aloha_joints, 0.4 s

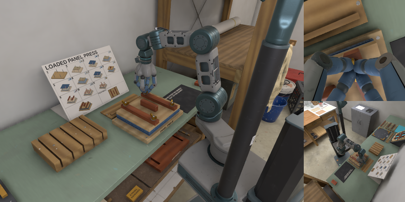R joints 15 -37 8 101 1 71 161, 553 88 110, 1 0 -100, -76 -64 0, 9, tips 0 -14 156, 10 0 154, 0 14 156, -10 0 154. Torso joints 545. Base. Camera -270 623 666, 69 -49 -54, -56 -82 2
[0.267, -0.652, 0.147, 1.756, 0.020, 1.232, 2.807, 0.06, 0.000, -0.014, 0.156, 0.010, 0.000, 0.154, 0.000, 0.014, 0.156, -0.010, 0.000, 0.154, 0.545, 0.000, 0.000, 0.000]

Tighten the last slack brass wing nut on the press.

[0.281, -0.659, 0.156, 1.734, -0.014, 1.248, 2.659, 0.11, 0.000, -0.019, 0.156, 0.016, 0.000, 0.155, 0.000, 0.020, 0.157, -0.015, 0.000, 0.154, 0.545, 0.000, 0.000, 0.000]
